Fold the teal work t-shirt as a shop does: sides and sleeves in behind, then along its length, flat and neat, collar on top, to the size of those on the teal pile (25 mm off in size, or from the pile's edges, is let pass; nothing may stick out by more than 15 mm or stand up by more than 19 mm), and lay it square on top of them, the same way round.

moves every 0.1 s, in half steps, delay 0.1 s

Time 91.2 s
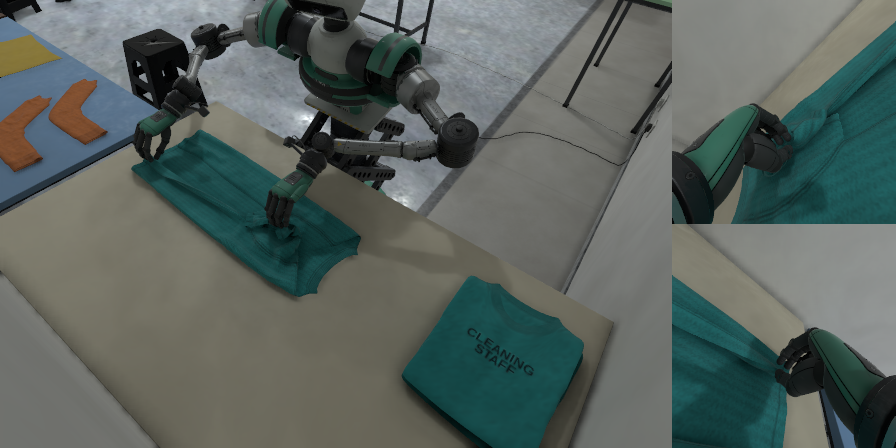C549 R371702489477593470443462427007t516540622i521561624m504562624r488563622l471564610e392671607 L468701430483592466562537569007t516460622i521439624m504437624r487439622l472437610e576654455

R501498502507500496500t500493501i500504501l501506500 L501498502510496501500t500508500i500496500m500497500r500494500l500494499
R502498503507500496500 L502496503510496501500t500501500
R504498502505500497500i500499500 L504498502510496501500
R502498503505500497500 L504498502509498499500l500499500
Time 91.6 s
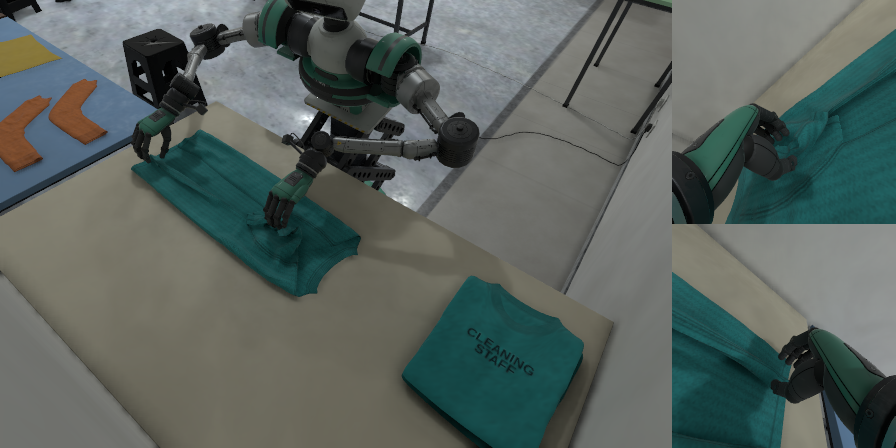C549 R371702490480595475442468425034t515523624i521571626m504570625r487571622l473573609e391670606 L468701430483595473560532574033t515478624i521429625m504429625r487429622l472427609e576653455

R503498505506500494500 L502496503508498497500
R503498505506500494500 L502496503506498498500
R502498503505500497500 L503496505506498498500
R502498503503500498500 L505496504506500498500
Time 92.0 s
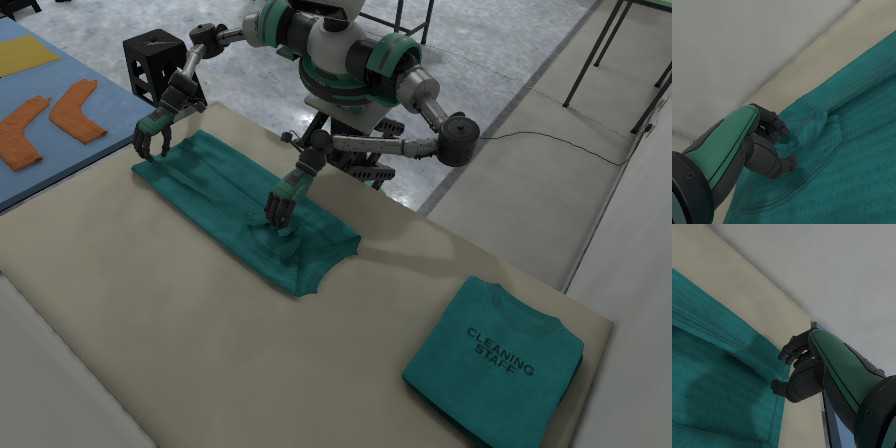C549 R372702491484596479441473424033t515523625i521570625m504570625r487571622l473573610e391670605 L469700431484596478559527576033t515477624i521429625m504429625r487429622l472427609e576653455

R502496503503500498500 L504496502505500497500
hold
hold
hold
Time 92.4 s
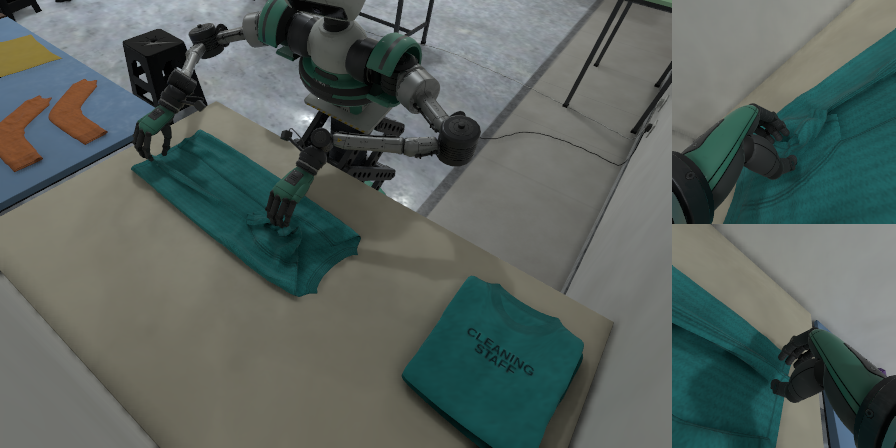C549 R373702491485597481441475423033t515523625i521570625m504570625r487571622l473573610e391669605 L469700432486597480559524577033t515477624i521429625m504429625r487429622l472427609e576652455

R501496497502500499500 L495494496502508499500
R502492492503500498500 L493490493505518497500
R502490489503500498500 L495488489507522496500
R502492489502500496500 L492490488507522496500t500504500i500497500m500497500r500497500l500497500
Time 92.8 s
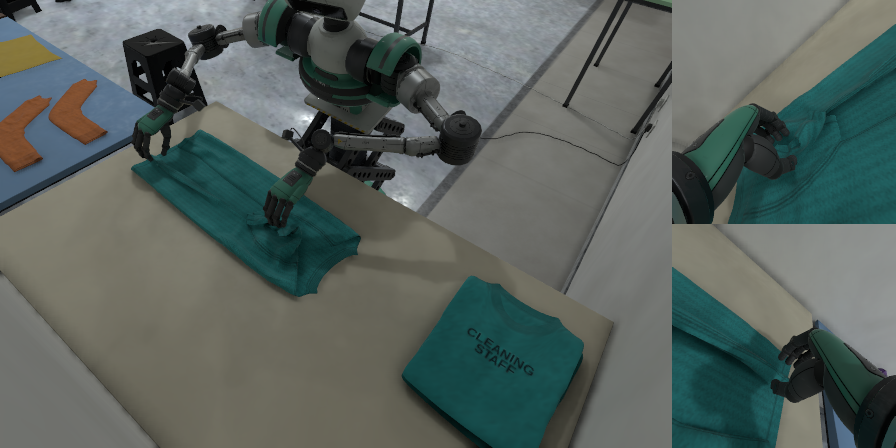C549 R373701490486597482441477423033t515523625i521570625m504570625r487571622l473573610e390670603 L468699431486598484566521572033t515477624i521429625m504429625r487429622l472427609e577651455

R502492489504500495500 L491490489506522494500t500509500i500491500m500491500r500491500l501493500
R499492488505500497500t500504500i500498500m500497500r500496500l500498500 L491490489506522494500t500512500i500489500m500488500r500489500l500489500
R501492487503500498500t500506500i500493500m500495500r500494500l500492500 L491490489504522495500
R501494487503500498500i500491500m500495500l500491500 L492492488504524495500l500495500
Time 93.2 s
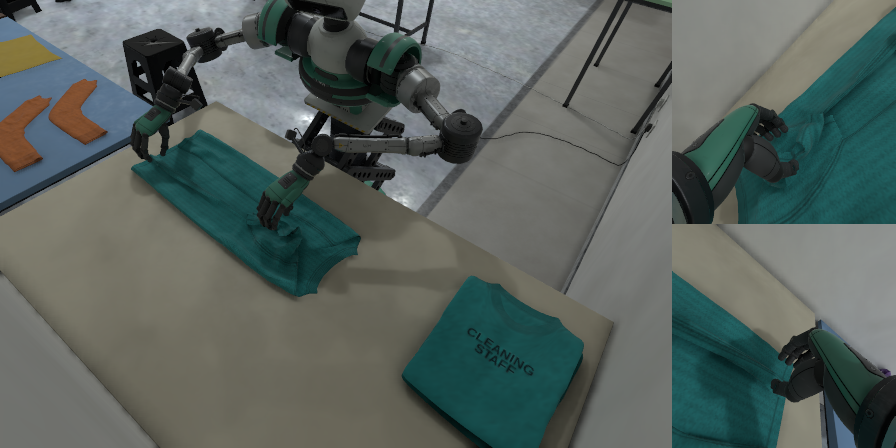C549 R373699488489598485440481422030t515525625i521569625m504569625r487569622l473572610e390670599 L466697429488599491578515561051t515486624i521420625m504419625r487419622l473418609e576650455

R501494487505500497500t500505500i500496500m500495500r500494500l500495500 L489492488504524495500
R499496488505500497500t500505500i500496500m500495500l500497500 L489492488504524495500r500499500
R501496487505500497500t500504499i500499500m500499500 L489496488504526495500
R500498486t501512496i499493498m500497498 L489498488504528495500e483492492
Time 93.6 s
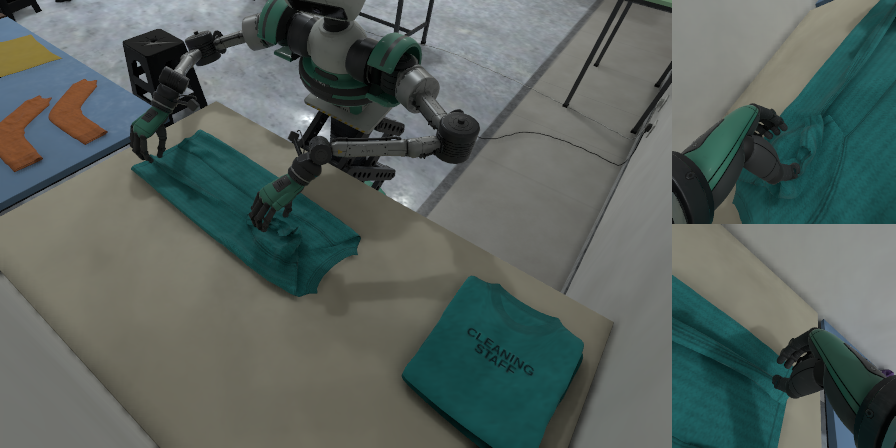C549 R373698485491599488440485422017t515531625i521562625m504563626r487562622l473565610e389671595 L464695426491600496588510546057t515489624i521418625m504417625r487417622l473415609e574649454

R502500484502500496500t500503499i500499499m500499499 L488502486501528494500
R499502484504500495500t500507498i500497499m500497499 L486502486501530494500
R498502482505500497500t501510497i500496499m500496499 L484504484501532494500
R498504482505500497500t501512496i500494498m500496499 L484506484501534494500
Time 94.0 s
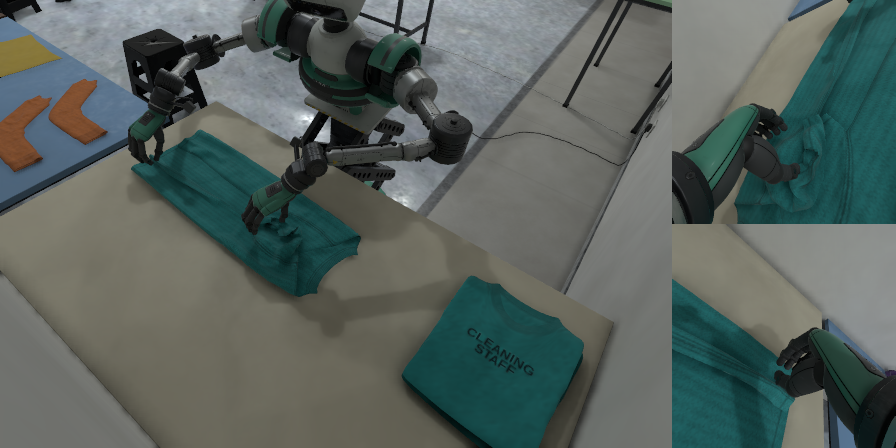C549 R373699482494599491439489421006t516538622i521559624m504561624r488562622l473564610e389672590 L461696423495600499596505526057t515489624i521418625m504417625r487417622l473415609e569648452

R499504481505500497500t499492503i500503502m500501502 L484508487499534496500
R498506482505500497500i500505502m500503502 L484510487499532496500
R499506484503500498500 L485510488499528496500
R501506487503500498500 L489510491501524497500
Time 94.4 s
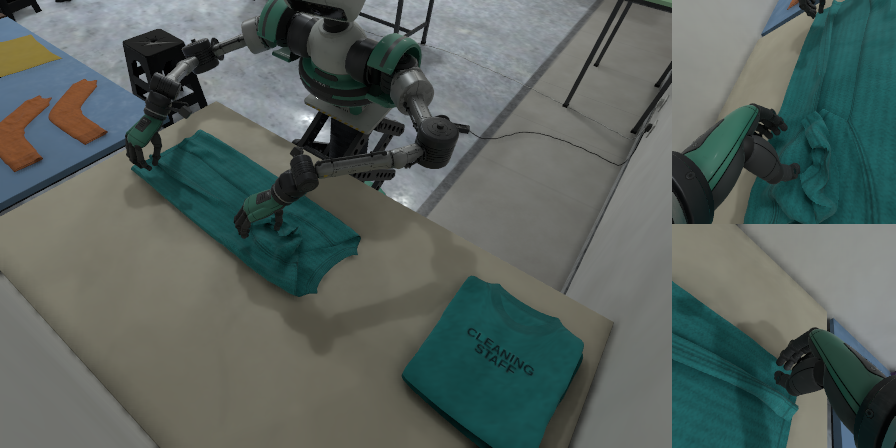C549 R373700478496600495439494421010t515535624i521560625m504561625r487562622l473564610e390672584 L458698420498600501600502502057t515489624i521418625m504417625r487417622l473415609e561650450

R503508491503500498500 L494510494499518498500
R503508493503500498500 L499510498499512498500
R504510495503500498500 L501512502500508500500
R505512497505500497500 L502516503500506500500
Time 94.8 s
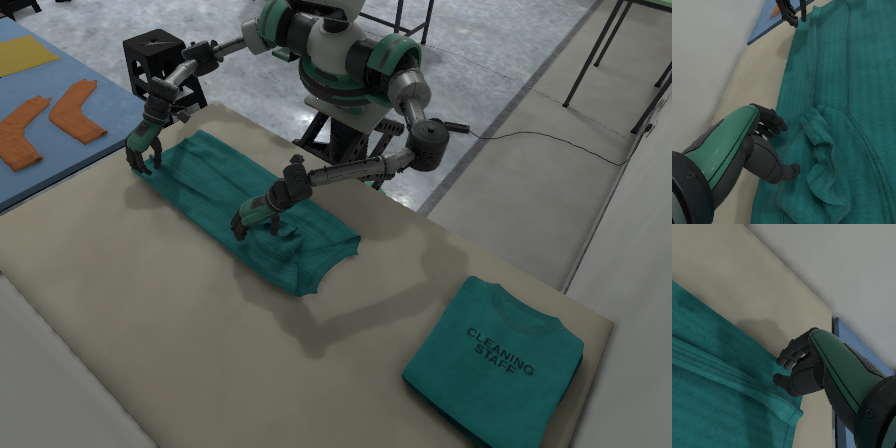C549 R373702476498600498439497421013t515533625i521561625m504561626r487562622l473564610e390673580 L457700419500600500599500489057t515489624i521418625m504417625r487417622l473415609e556652449

R506512498 L505514504
R506510501501500497500 L506510506
L508506509500500500500
R503502505 L508504512
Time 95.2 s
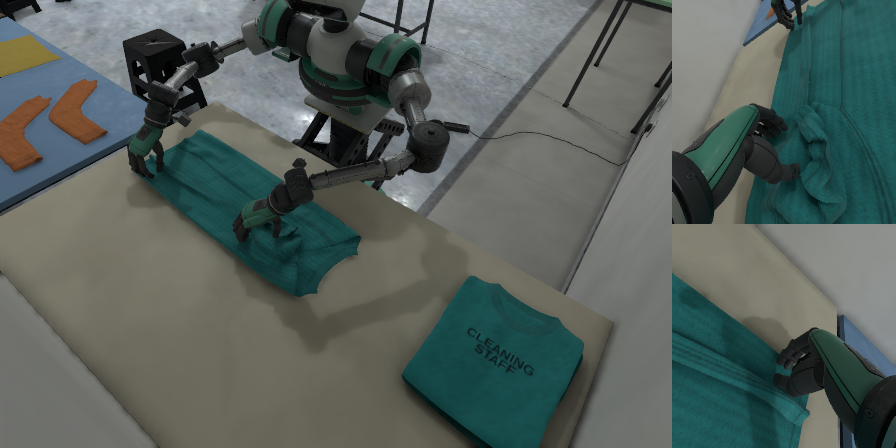C549 R375705476500600500439500421013t515533625i521561625m504561626r487562622l473564610e391673579 L458703420500600500599500487057t515489624i521418625m504417625r487417622l473415609e556653449

R504502507 L508502512e514492503
R506502508 L510500515
R507500510 L511498517
R508500512 L512500521
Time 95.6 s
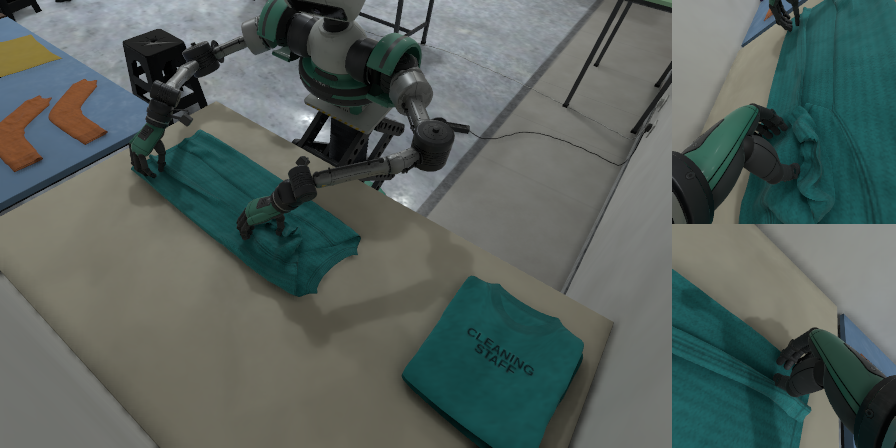C549 R375705477500600499439500421013t515533625i521561625m504561626r488562622l473564610e391673580 L459704422500600500599500487057t515489624i521418625m504417625r487417622l473415609e559652450

R509500511 L512500521
R509500511 L513500520
R509500511 L514500522
R508500512 L514500522
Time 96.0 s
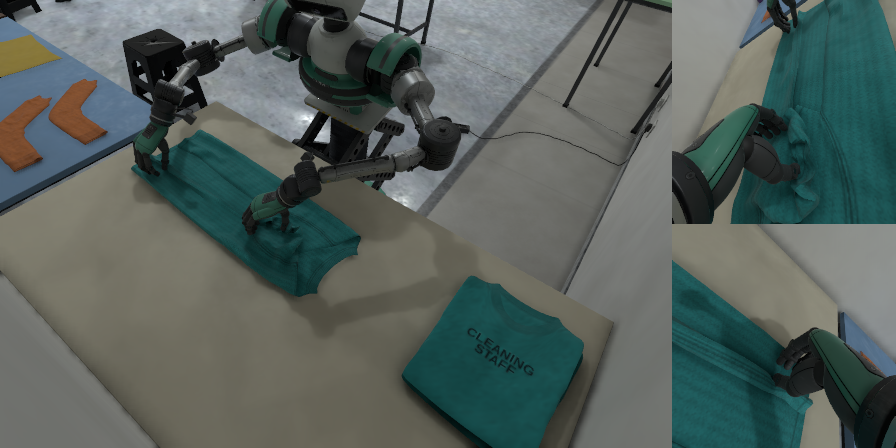C549 R377705479500600499439500421013t515533625i521561625m504561626r488562622l473564610e390673583 L462704427500600500599500487057t515489624i521418625m504417625r487417622l473415609e563652451

R508500512 L513500523
R509500511 L512500521
R509500511 L511500519
R507500510 L512500518
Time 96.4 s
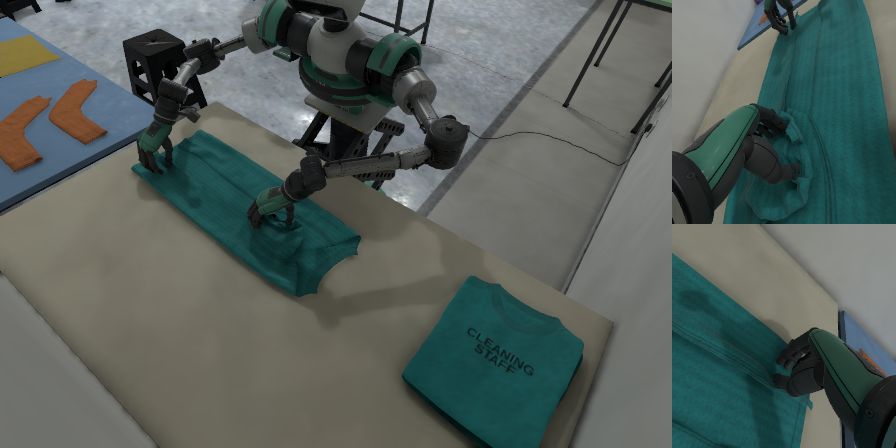C549 R379706482500600500439500421013t515533625i521561625m504561626r488562622l473564610e390673585 L465704432500600500599500487057t515489624i521418625m504417625r487417622l473415609e567652452

R506500508 L512500518
R506500508 L511500517
R507500507 L511500517
R507500507 L509500518
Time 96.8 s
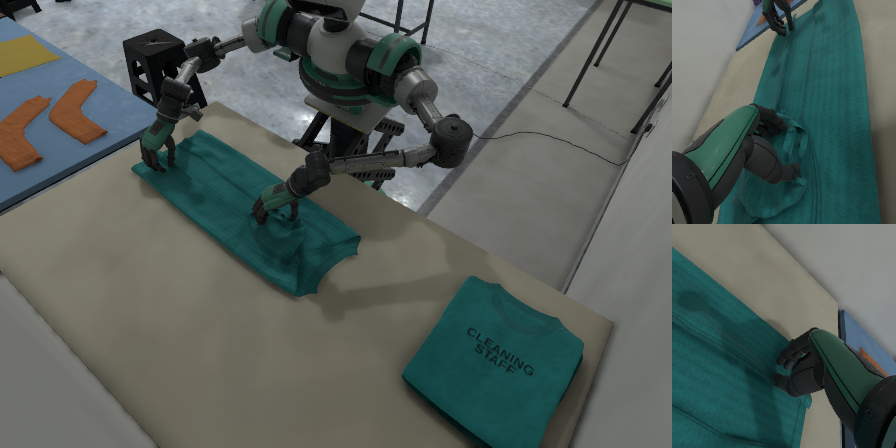C549 R381706483500600499439500421013t515533625i521561625m504561626r488562622l473564610e390673587 L467704436500600500599500487057t515489624i521418625m504417625r487417622l473415609e571652453

R506500508 L510500515
R506498508 L510500515
R506498508 L508500516
R504500507 L508500516
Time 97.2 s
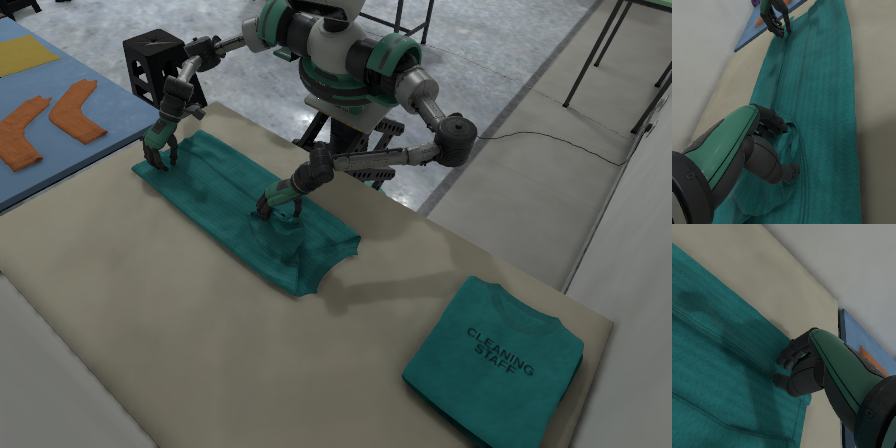C549 R382706485500600499439500421013t515533625i521561625m504561626r487562622l473564610e390673589 L469704439500600500599500487057t515489624i521418625m504417625r487417622l473415609e574652454

R506500506 L510500515
R506500506 L510500515
R504500507 L510500515
R504500507 L509500513
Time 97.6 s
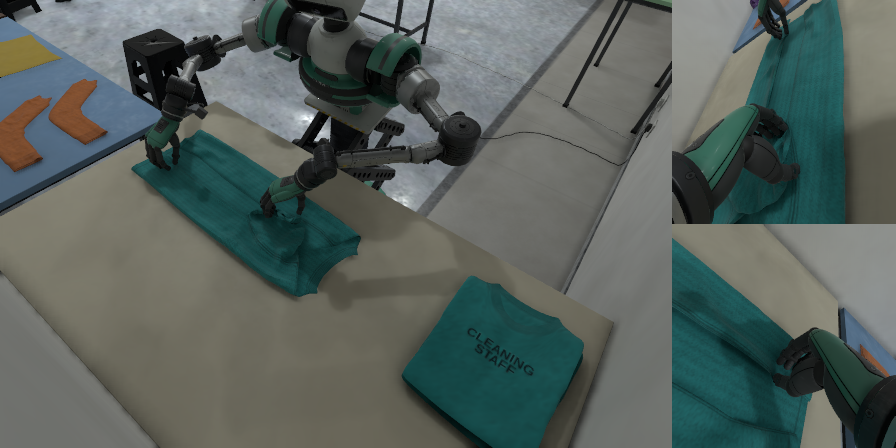C549 R383706486500600500439500421013t515533625i521561625m504561626r488562622l473564610e390673590 L471705443500600500599500487057t515489624i521418625m504417625r487417622l473415609e576652455

R504498507 L509502513
R504500507 L507502514
R503500505 L508500512
R505500504 L507500510
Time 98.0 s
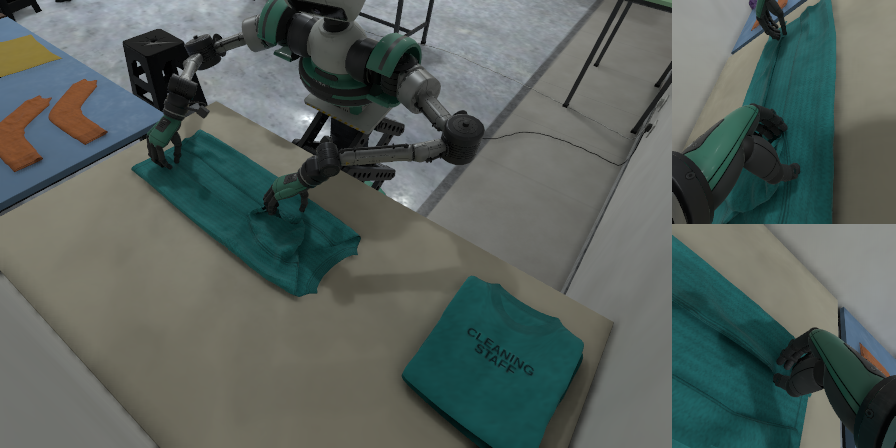C549 R384706488500600499439500421013t515533625i521561625m504561626r487562622l473564610e390673591 L473705445500600501599500487057t515489624i521418625m504417625r487417622l473415609e578651456

L504500507
R501500502
hold
hold
hold
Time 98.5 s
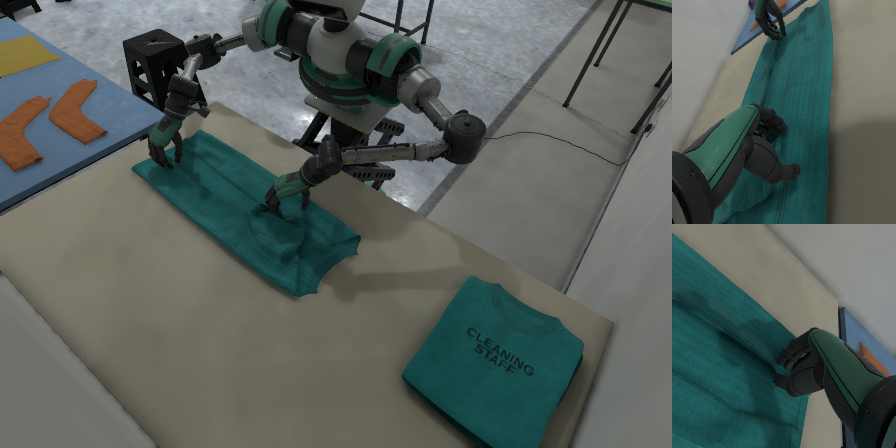C549 R384706488500600500439500421013t515533625i521561625m504561626r487562622l473564610e390673592 L474705446500600501599500487057t515489624i521418625m504417625r487417622l473415609e579651456

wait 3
R500500500
R500504500
R500508500
R500508500
R500506500
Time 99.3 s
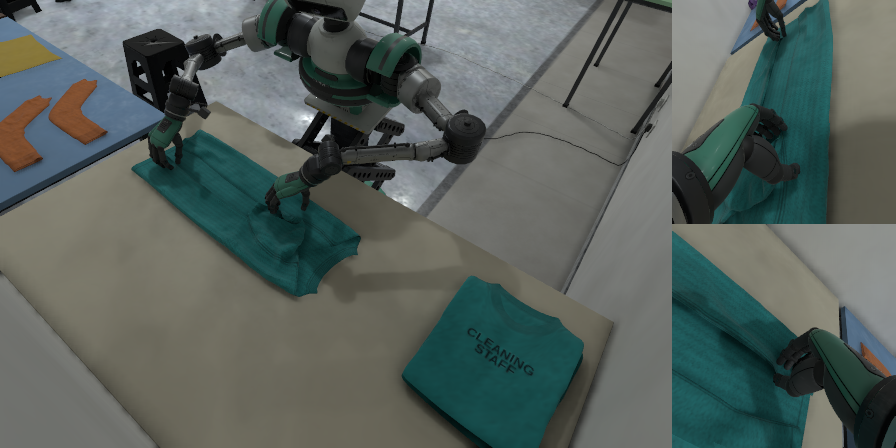C549 R384707488500600500439500421013t515533625i521561625m504561625r488562622l473564610e390673592 L474705446500600501599500487057t515489624i521418625m504417625r487417622l473415609e579651456

R501506502
hold
hold
R500504500
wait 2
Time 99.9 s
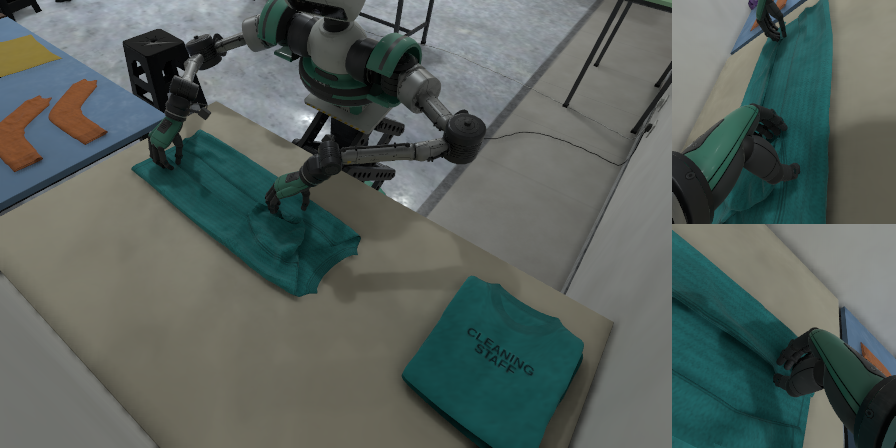C549 R384707488500600499439499421013t515533625i521560625m504561625r488562622l473564610e390673592 L474705446500600501599500487057t515489624i521418625m504417625r487417622l473415609e579651456

Ri501501501
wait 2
Ri500502500m500501500
hold
R501502502 L501498502t500494500i500506500m500505500r500506500l500506500
R501496502m500501501 L504496507t500488500i500511500m500511500r500511500l500511500
R502488503503500501500 L508494509t500488500i500512500m500512500r500512500l500512500
R502482503 L509494511t500489500i500512500m500512500r500512500l500511500
R503478501 L512490514499502498500t500492500i500505500m500505500r500506500l500505500
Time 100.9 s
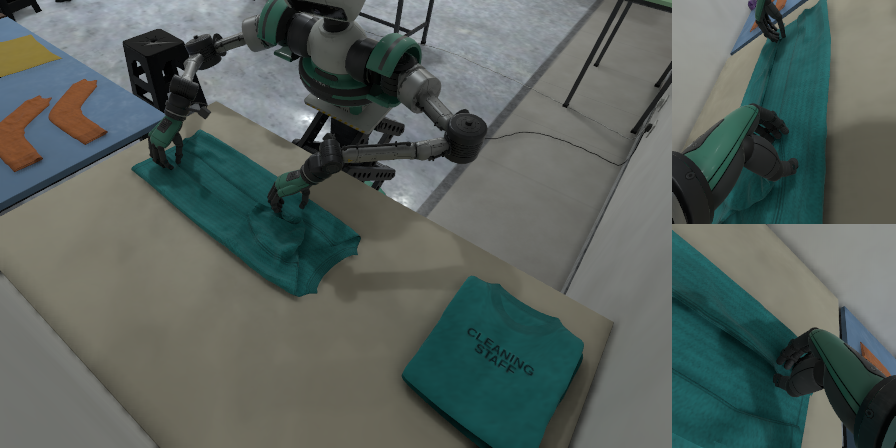C549 R384706488500600500439500421014t515533625i521562625m504562626r488562622l473564610e390673592 L475704448500600501599500487038t515480624i521427625m504426625r487426622l473425609e580651457

R501476502i500499500 L513488516t500498500i500504500m500505500r500505500l500504500
R501474502m500499500 L512484514498498501500t500498500
R499472503 L513482513500496500500i500502500m500501500r500505500l500506500
R496470505500502500500 L517478511500492500500t501490498i500506499m500502499r500505500l500506500
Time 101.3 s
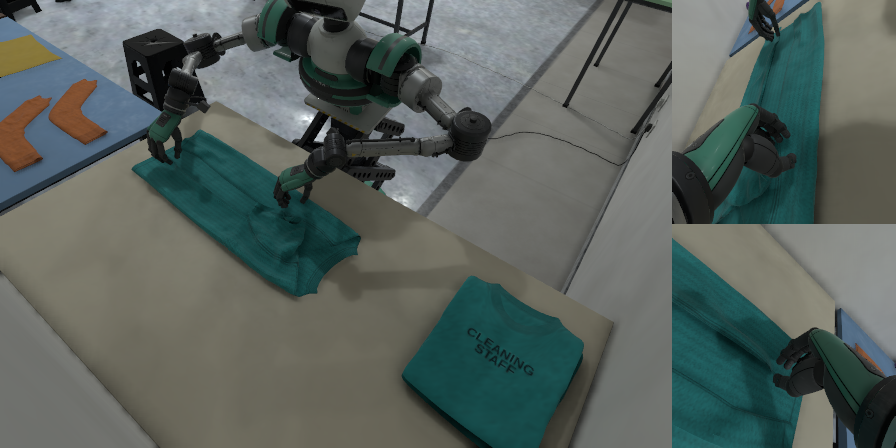C549 R385701489500600500439500421014t515532625i521561625m504562626r488562622l473564610e389671591 L477702450500600499599500487025t515474624i521434625m504433625r487434622l472431609e583650459

R490470507 L521476505500488500500t500499500i500501500m500501500r500499500l500499500
R488470508 L524474503500484500500t500494499i500503499m500503500l500497500
R486472512 L526472502500478500500t499503501i500497500m500500501
R484474513 L526470499500474500500
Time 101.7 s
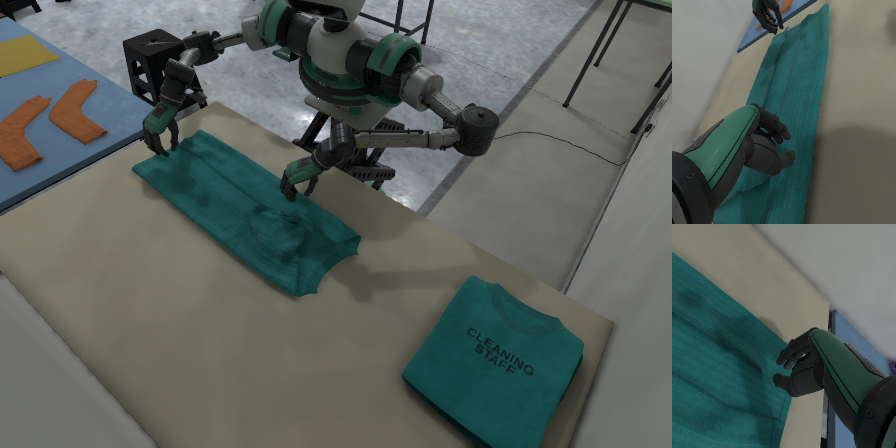C549 R383695490500600500438500421014t515532625i521561625m504561626r488562622l473564610e389669591 L481697452500600499600500495018t515469624i521437625m504435625r487435622l472433609e588649462

R483474514 L527470497500474500500i500497501
R483476511 L526472495502474499500
R483480511 L523474494502476499500t500501500
R485482510 L519476492500478500500
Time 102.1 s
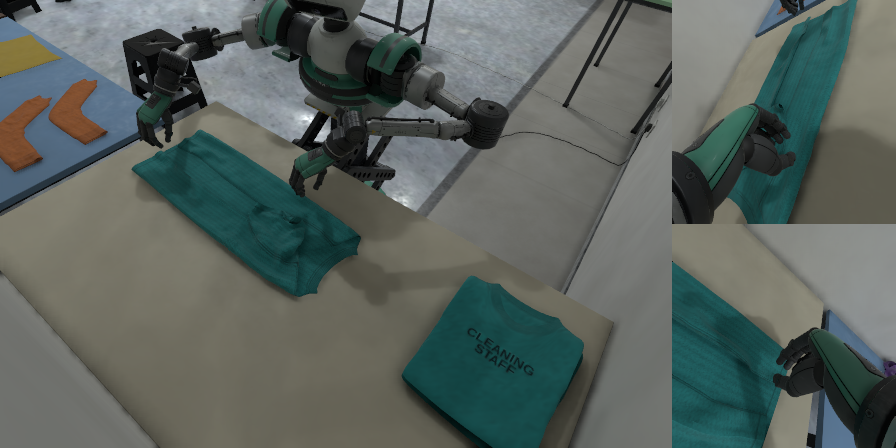C549 R379690493500600500438500421014t515532625i521561625m504561626r488562622l473564610e388666593 L487691452500600500599500515022t515471624i521434625m504435626r487434622l472432609e594647466

R487484509 L517478493500480500500
R490490507 L512484497500486500500
hold
hold
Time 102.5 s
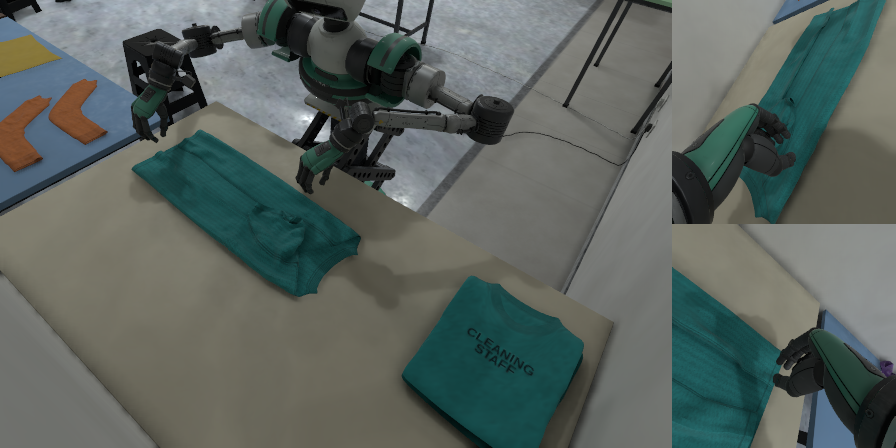C549 R377687494500600501438500421014t515532625i521561625m504561626r488562622l473564610e388665595 L491686450500600500596500529022t515472624i521434626m504435626r487434622l472432609e597646469

hold
L489502491500494500500t500496500i500505500m500504500r500505500l500504500
L479504480500486500500t501493498i500505499m500503499
L476504475500482500500t500499500i500502500m500503500r500503500l500502500
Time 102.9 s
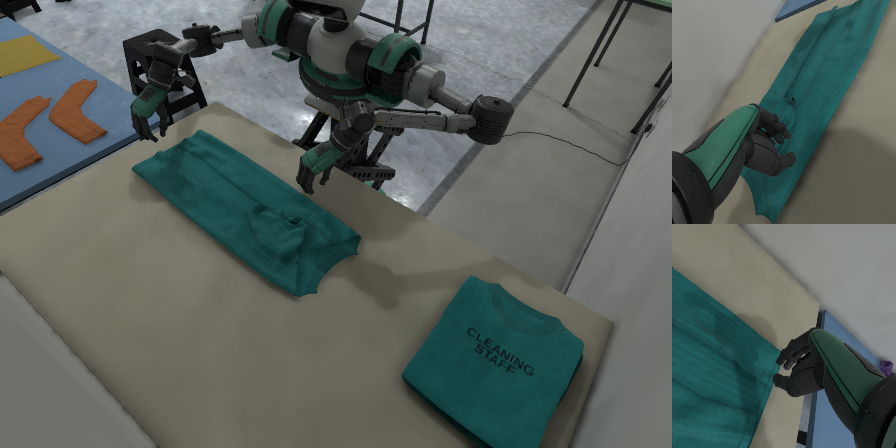C549 R376687495500600501438500421014t515532625i521561625m504561626r488562622l473564610e388665595 L490686449500600500595500531021t515471624i521435626m504435626r487435622l472433609e596646468

L476506475500482500500t500498499i500502499m500502499r500501500l500501500
L473506475500482500500t501489497i500507498m500504499
L473506475500480500500t500501501i501500500m501500500e470496477
L472506473500480500500t501495499i500503500m500502500
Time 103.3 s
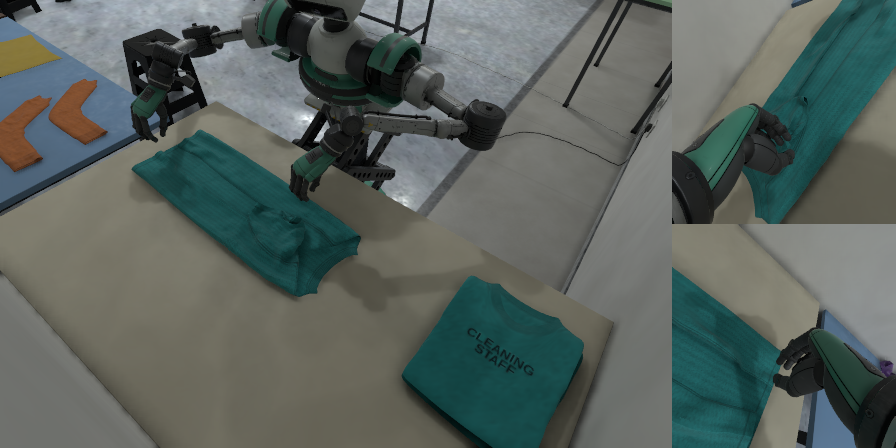C549 R376687494500600501438500421014t515532625i521561625m504561626r488562622l473564610e388665595 L485688444500600501590500544011t515466623i521440624m504439625r487438622l472436609e590647463

L472506473497480499500t499506502i500497501m500499500
L473510475497482499500m500499500
L475510473500482500500
L476512475500482500500
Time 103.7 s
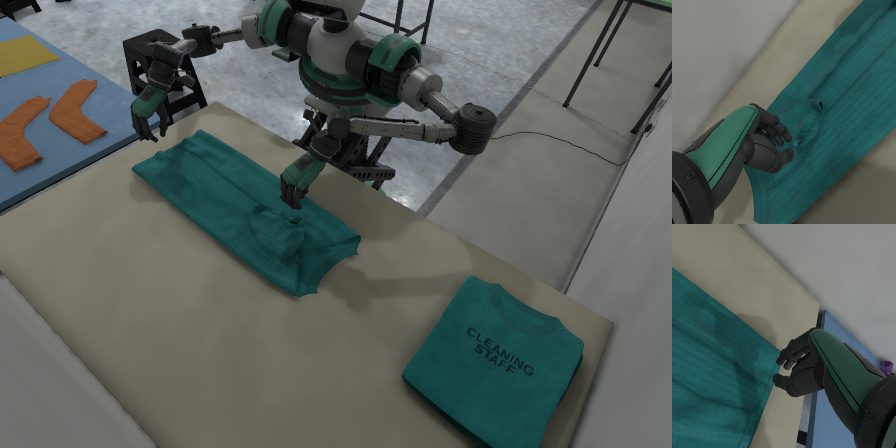C549 R376687494500600501438500421014t515532625i521561625m504561626r488562622l473564610e387665595 L479689438501600500582500557011t515466624i521440625m504440625r487438622l472436609e583646459

L476512475500482500500
L474514476498482501500
L474516476498482501500
L474518476500482500500
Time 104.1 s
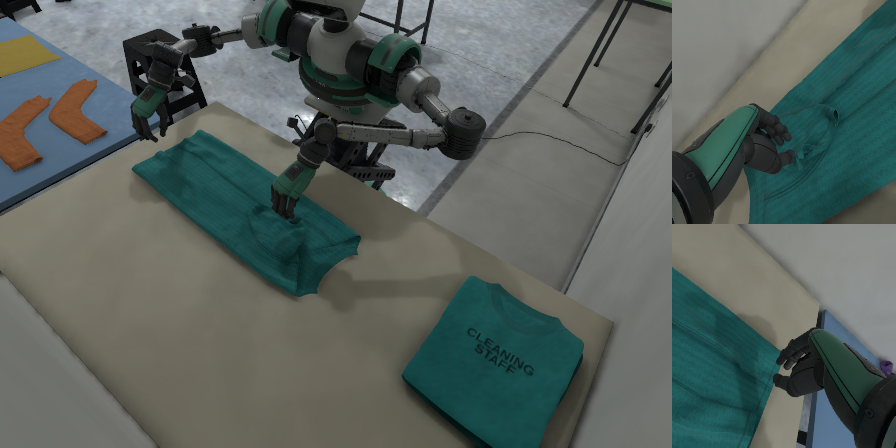C549 R376687494500600501438500421014t515532625i521561625m504561626r488562622l473564610e387665595 L473692432500600500574499567013t515468624i521440625m504439625r487438622l472436609e576647455

L477518477500482500500
L479520480500484500500
L483520482498488501500
L489520491498492501500
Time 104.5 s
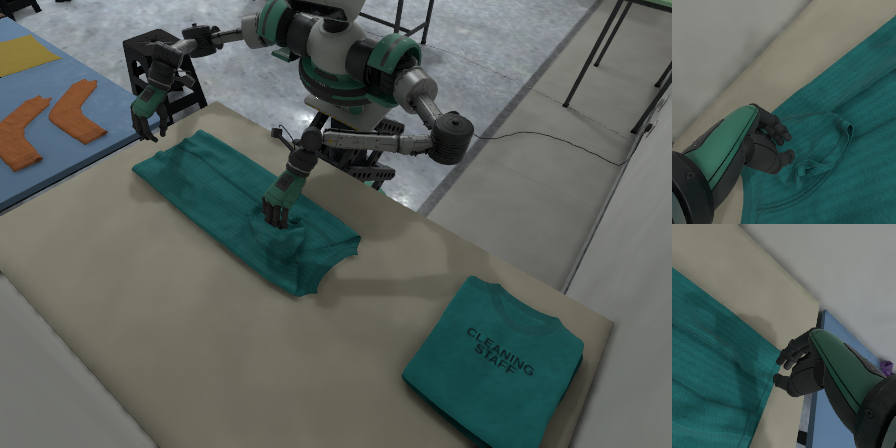C549 R376687494500600501438500421014t515532625i521561625m504561626r488562622l473564610e387665595 L468696427501600501564499576013t515468624i521440625m504439625r487438622l472436609e569649452

L496520498500496500500
L501522502
L503520505
L508516509
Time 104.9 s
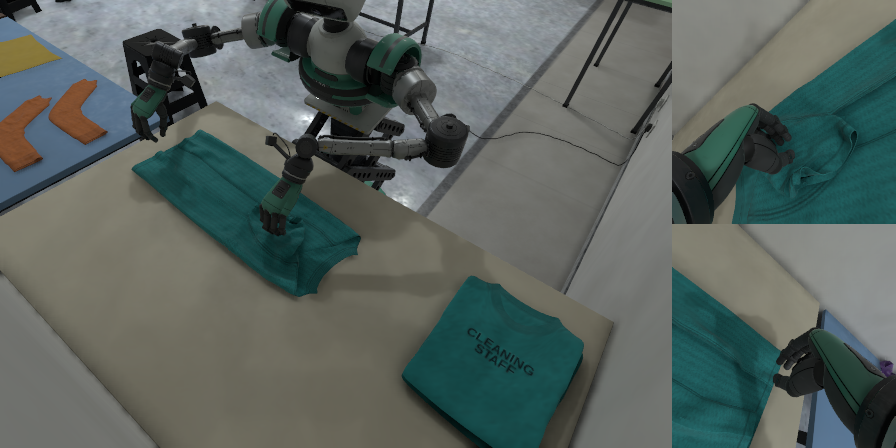C549 R376687494500600501438500421014t515532625i521561625m504561626r488562622l473564610e387665595 L467701426500600501561499579013t515468624i521440625m504439625r487438622l472436609e567651451

L509510511e509496503
L511506512
L512502514
L517504518
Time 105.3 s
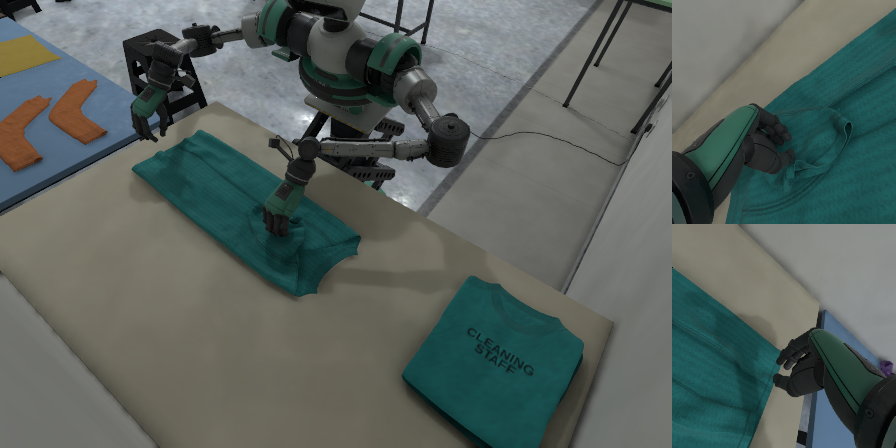C549 R376687494500600501438500421014t515532625i521561625m504561626r488562622l473564610e388665595 L468704428500600500561500579013t515468624i521440625m504439625r487438622l472436609e569651452

L519502518
L519502518
L519500518
L517500518
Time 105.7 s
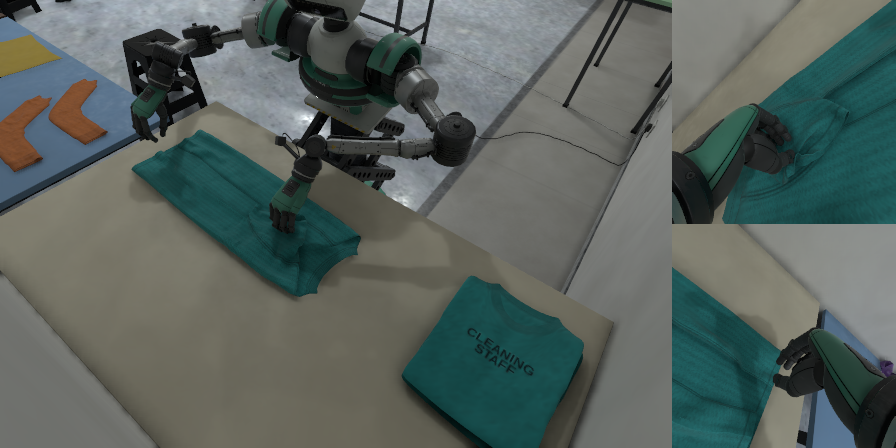C549 R376687494500600501438500421014t515532625i521561625m504561626r488562622l473564610e388665595 L472705432500600500561500579013t515468624i521440625m504439625r487438622l472436609e573651454

L517500518
L516502516
L516502516
L514502514
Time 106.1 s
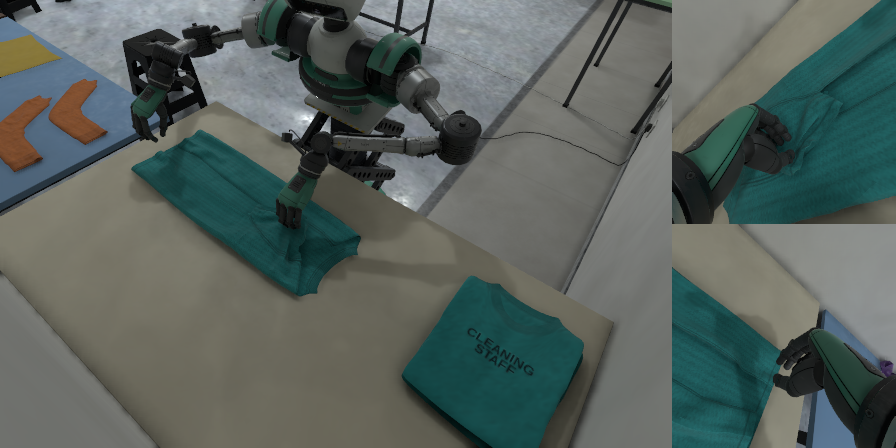C549 R376687494500600501438500421014t515532625i521561625m504561626r488562622l473564610e388665595 L476705435500600500561500579013t515468624i521440625m504439625r487438622l472436609e577651455

L513500513
L513500513
L513500513
L512500511
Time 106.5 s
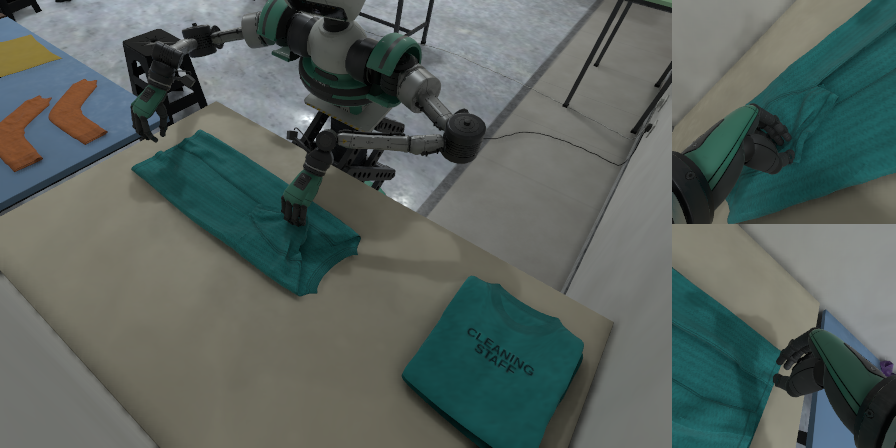C549 R376687494500600501438500421014t515532625i521561625m504561626r488562622l473564610e388665595 L479705438500600500561500579013t515468624i521439625m504439625r487438622l472436609e580651457

L512500511
L511500512
L509500511
L510502508
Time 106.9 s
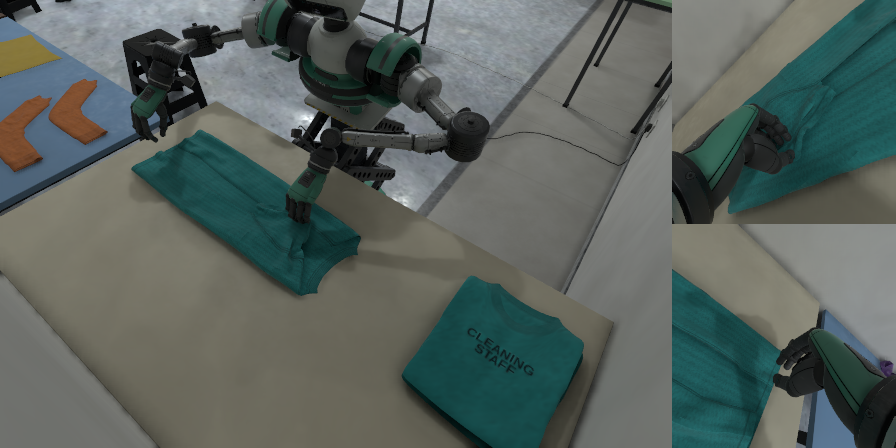C549 R376687494500600501438500421014t515532625i521561625m504561626r488562622l473564610e388665595 L481705441500600500562500579013t515468624i521439625m504439625r487438622l472436609e582651458

L508502509
L504500507
hold
Lt500497500r500505500l500505500
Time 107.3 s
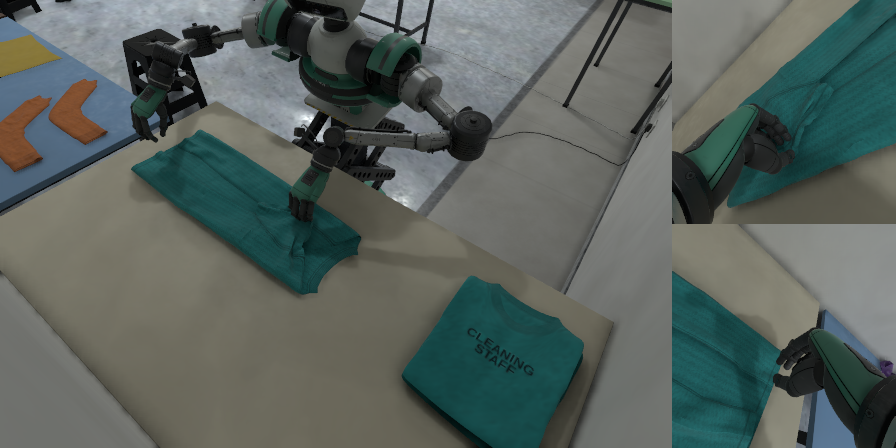C549 R376687494500600501438500421014t515532625i521561625m504561626r488562622l473564610e388665595 L483706443500600500562500579013t515468624i521439625m504439625r487438622l472436609e583651459

Lt501493498i500503499m500501499
Lt501492498
Lt501495499m500502500r500502499l501502500
Lt500499500
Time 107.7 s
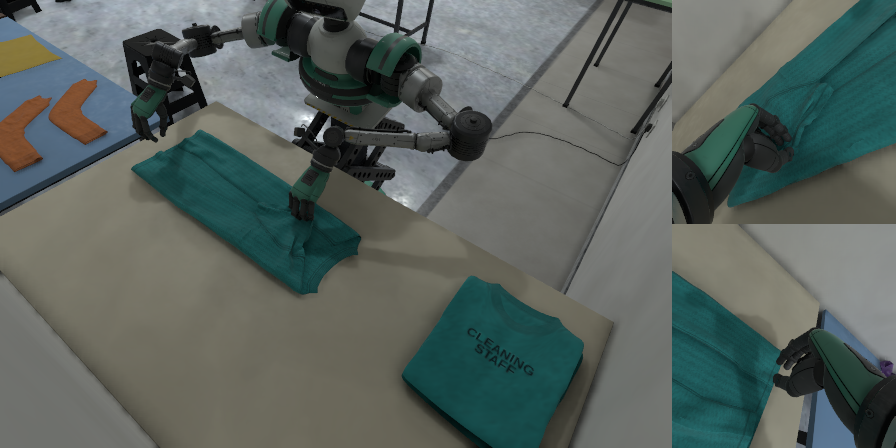C549 R376687494500600501438500421014t515532625i521561625m504561626r488562622l473564610e388665595 L483705443500600500562499579007t516462623i521441624m504439624r487443622l472441609e583651459

hold
Lr500501500l500501500
Lt500502501i500500501
Lt500503501i500499501
Lr500501500l500501500
Lr500501500
L500504500l500501500
L500508500t500501500
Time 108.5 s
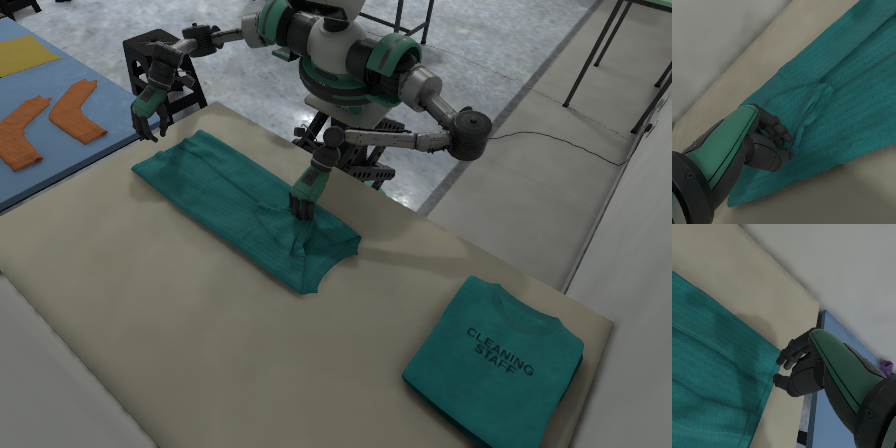C549 R376687494500600501438500421014t515532625i521561625m504561626r488562622l473564610e388665595 L483705443500600500562499579007t516463624i521441625m504440625r487445621l473443609e583651459

L501508502
L501508502
hold
L500502500
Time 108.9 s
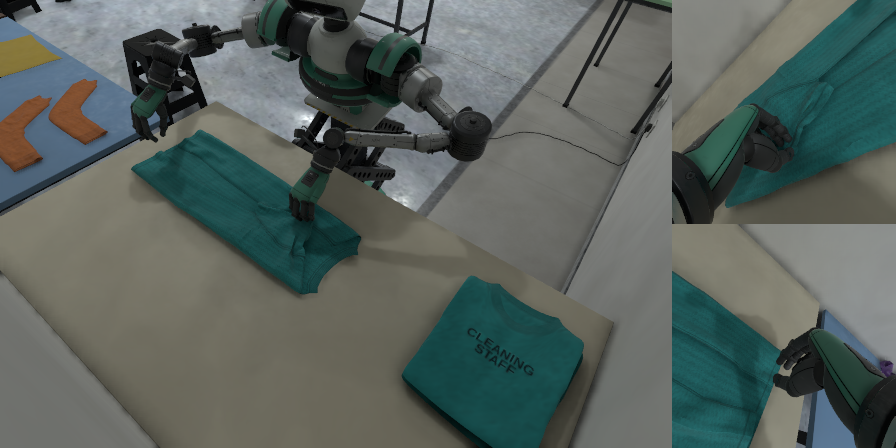C549 R376687495500600501438500421014t515532625i521561625m504561626r488562622l473564610e388665595 L483707443500600500562500579008t515464624i521442625m504441625r487445621l472443609e583651459

Lt500501501
L503504501
R500498500
L501504502r500501500
Ll500501500
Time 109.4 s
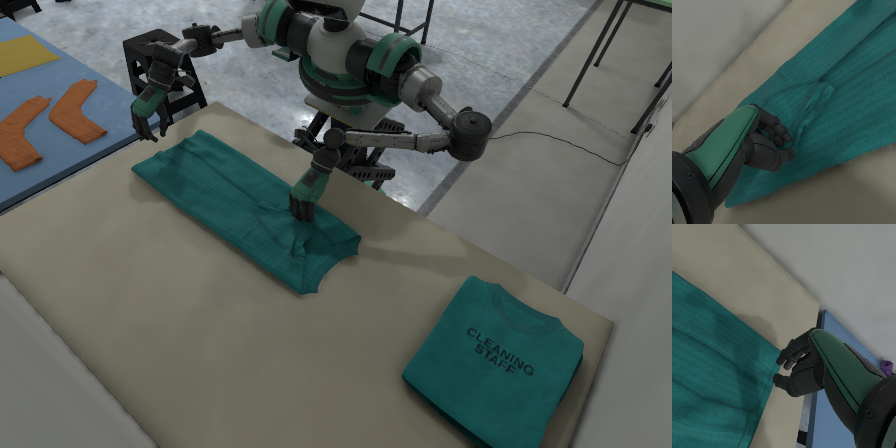C549 R376687495500600501438500421014t515532625i521561625m504561626r488562622l473564610e388665595 L483707443500600500562500579008t515464624i521442625m504441625r487445621l472443609e584651459

hold
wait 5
L500498500500500500500
L500494500
L502492499
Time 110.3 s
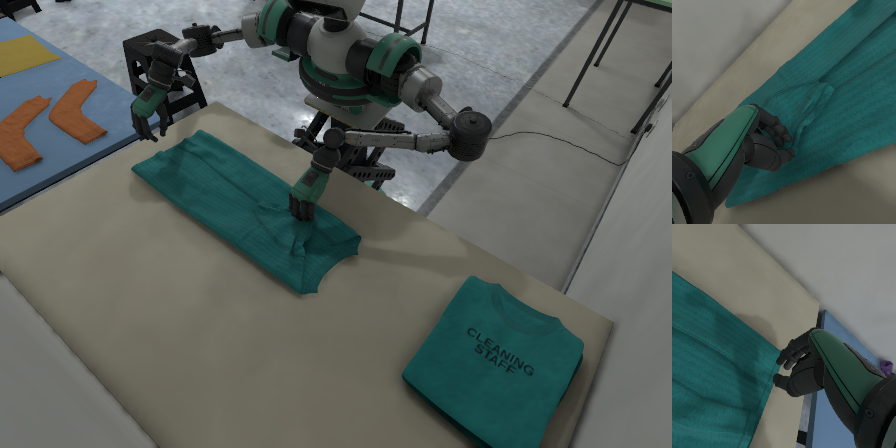C549 R376687495500600501438500421014t515532625i521561625m504561626r488562622l473564610e388665595 L483706443500600500562500579008t515465624i521442625m504441625r487446621l472444609e584651459

L502486499
L502480499500498500500
L502478499
L501480497
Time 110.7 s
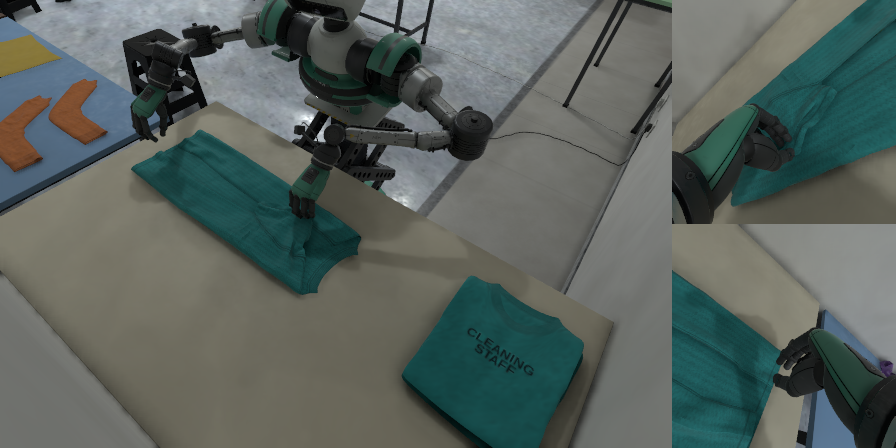C549 R376687494500600501438500421014t515532625i521561625m504561626r488562622l473564610e388665595 L483703442500600500561500579009t515465625i521441625m504441625r487446621l472444609e584650459

L501480494t500506500i500494501m500494501r500492501l499493501
L503482491500502500500t500518500i500483501m500483501r500484502l498480502
L504484478498508501500t500525500i500477501m500479501r500473500l499477501
L505486465498512501500i500480500m500485500l501480499
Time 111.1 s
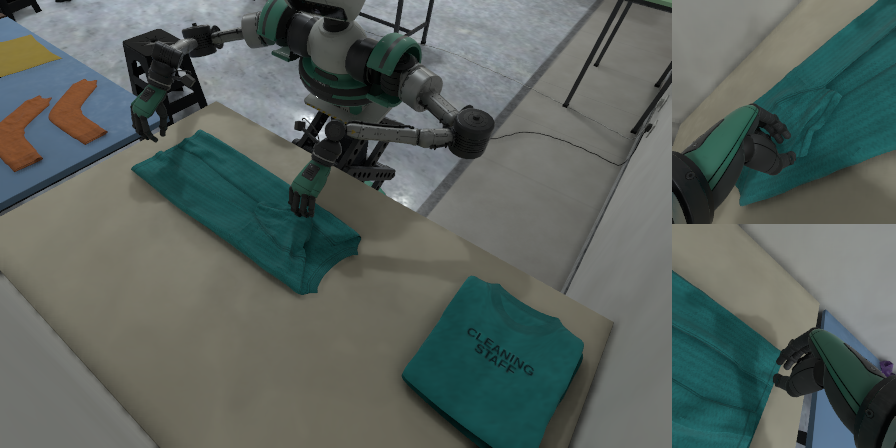C549 R376687494500600501438500421014t515532625i521561625m504561626r488562622l473564610e388665595 L483699441500600500562500578030t515475625i521431626m504430626r487435623l471432611e584649459

L507486452498516501500i500489499m500489499l502486498
L507486442498520501500r500493499
L507488438497522502500t500502500m500496500l501495499
L508490440498524504500
